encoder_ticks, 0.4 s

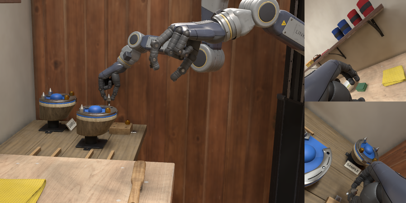R joints 36 10 30 83 18 -62 -40, 342 -542 141, 0 0 -100, 86 -51 0, 4, tips 15 33 124, 16 60 125, 6 44 63, -10 42 56, -22 42 51. L joints -13 -13 10 129 5 -49 -1, 453 169 361, 50 -7 -87, -86 7 -50, 36, tips 15 -21 125, 24 -72 125, 6 -72 125, -10 -40 66, -21 -39 59. Torso joints 820. Base. Camera 847 976 501, -40 -89 -23, -91 41 2
2452,2161,2392,2992,2249,1348,1590,4,15,33,124,16,60,125,6,44,63,-10,42,56,-22,42,51,1899,1895,2167,3521,2108,1489,2041,36,15,-21,125,24,-72,125,6,-72,125,-10,-40,66,-21,-39,59,820,0,0,2048

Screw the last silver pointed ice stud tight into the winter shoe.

2474,2226,2366,3006,2295,1195,1432,0,17,50,118,18,42,119,6,45,63,-10,44,56,-22,42,51,1899,1895,2167,3521,2108,1490,2041,36,15,-21,125,24,-72,125,6,-72,125,-10,-40,65,-21,-39,59,820,0,0,2048
